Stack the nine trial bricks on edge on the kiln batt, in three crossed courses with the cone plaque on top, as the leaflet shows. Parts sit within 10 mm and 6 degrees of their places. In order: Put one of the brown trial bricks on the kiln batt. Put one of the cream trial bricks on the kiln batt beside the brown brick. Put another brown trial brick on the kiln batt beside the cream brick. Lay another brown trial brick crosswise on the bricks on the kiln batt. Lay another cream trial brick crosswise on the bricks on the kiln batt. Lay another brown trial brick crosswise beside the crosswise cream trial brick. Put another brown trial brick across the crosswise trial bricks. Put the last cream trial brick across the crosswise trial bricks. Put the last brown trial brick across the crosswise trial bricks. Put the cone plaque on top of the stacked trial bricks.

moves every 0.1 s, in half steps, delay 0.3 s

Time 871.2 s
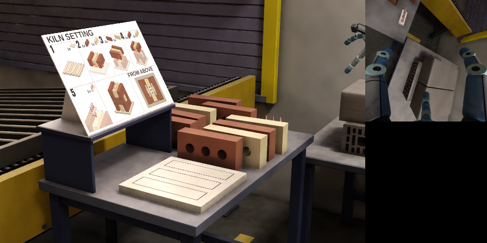C517 R651587715468575558563471572142t500418647i571541647m429541647e700486617

hold
B501501501
B503505503
B505511507
B507517511
B509522514
B511526516
B513529518
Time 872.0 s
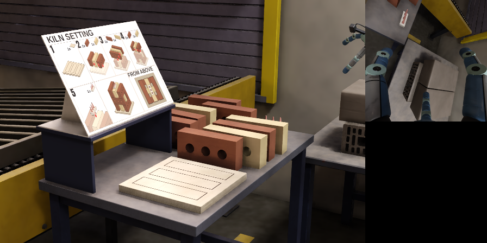C517 R645587713467575558561471573142t500418647i571541647m429541647e696486616

B515532521
B516534522
B516536523
B515536523
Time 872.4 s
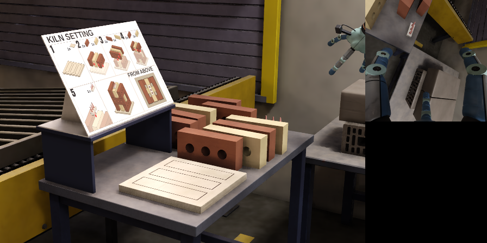C517 R630587707464575556558471576142t500418647i571541647m429541647e684486612

B515536523
B515534522
B515532520
B513529518
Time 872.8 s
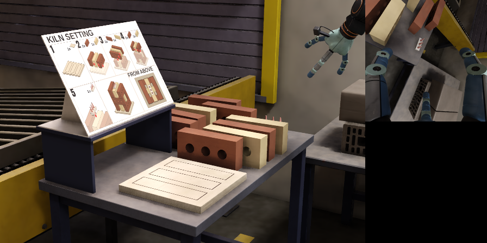C517 R609587697461575553552471580142t500418647i571541647m429541647e669486607

B511525516
B509521514
B507516511
B506512508
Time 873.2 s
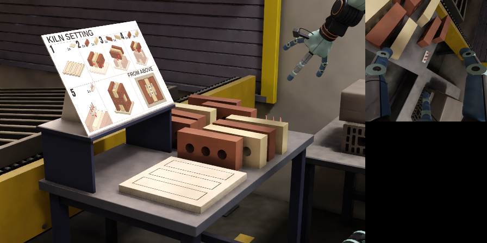C517 R590587688458575551547471583142t500418647i571541647m429541647e656486601

B503506504
hold
hold
R490498501494498500500t500505500i495497500m505497500
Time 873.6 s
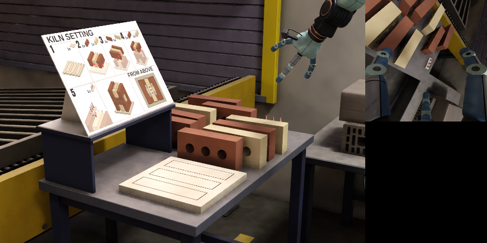C517 R581587682456575550545471584142t500418647i571541647m429541647e652486599

R473500503489496497500t500512500i490494500m510494500
R454506501491496497500t500511500i490494500m510494500
R435510494491496497500t500509499i491495499m509495499
R422522482485496494500t500506500i491495500m509495500
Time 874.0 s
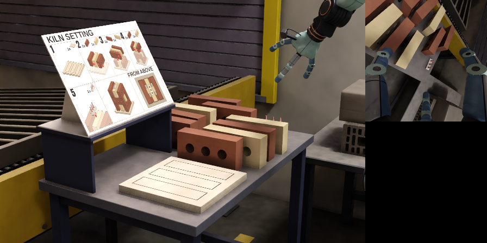C517 R580587683456576547544473586140t500422647i567539647m433539647e650486601

R416536471480496490500t500505500i490495500m510495500
R418546462478500486500t500506500i490494500m510494500
R423550454478504486500t500507500i496498500m504498500
R425554451478506484500t500508500i496498500m504498500
